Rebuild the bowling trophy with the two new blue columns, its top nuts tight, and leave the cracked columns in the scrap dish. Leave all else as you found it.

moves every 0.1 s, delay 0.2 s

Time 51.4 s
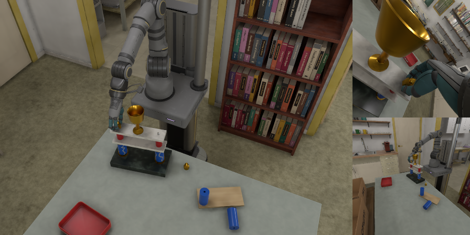C547 R445736466500600500470500405018t514524604i518555605m504554605e479661559

R499499499500477500500
R499499499500488500500t500515495
Ri500492498
Rt500518494i500491497
Rt500516495i500492498
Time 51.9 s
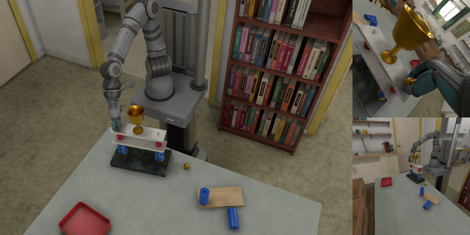C547 R445736467500600500504500400017t514525604i517554605m503554605e472662559

R499500499500498500500
R499500500500488500500
R499500500500476500500
R499500500500470500500
R499500500500470500500
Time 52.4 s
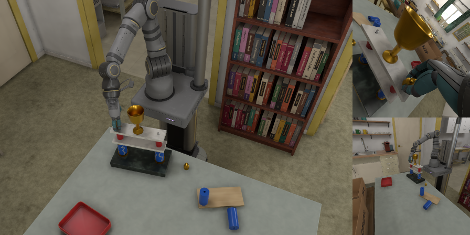C547 R445736467500600500512500401017t514525604i518554605m503554605e471662559

R499500500500471500500t500518494i499491497m501493498
R500498499500470500500t500521492i499488496m501492497e491501478
R500498499500467500500t500519494i500490497m500493498e468509490
R500499499500463500500t500517495i500491497
R499500500500458500500t500520493i500490497m500493497
